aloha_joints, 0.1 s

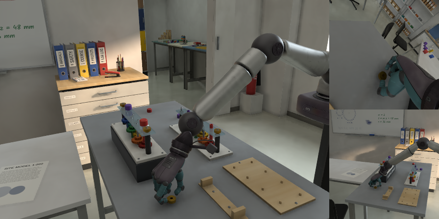R joints 7 73 5 53 27 22 -47, 780 5 10, 0 0 -100, 95 32 0, 21, tips 17 22 106, 17 72 108, 6 43 74, -10 40 66, -21 39 59. Torso joints 754. Base. Camera 1060 591 532, -40 -85 -34, -90 43 -4
[0.117, 1.267, 0.091, 0.932, 0.475, 0.391, -0.826, 0.21, 0.017, 0.022, 0.106, 0.017, 0.072, 0.108, 0.006, 0.043, 0.074, -0.010, 0.040, 0.066, -0.021, 0.039, 0.059, 0.754, 0.000, 0.000, 0.000]

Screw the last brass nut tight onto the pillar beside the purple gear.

[0.118, 1.293, 0.096, 0.914, 0.474, 0.382, -0.831, 0.04, 0.017, 0.033, 0.106, 0.018, 0.060, 0.108, 0.006, 0.044, 0.073, -0.010, 0.040, 0.066, -0.021, 0.039, 0.059, 0.754, 0.000, 0.000, 0.000]
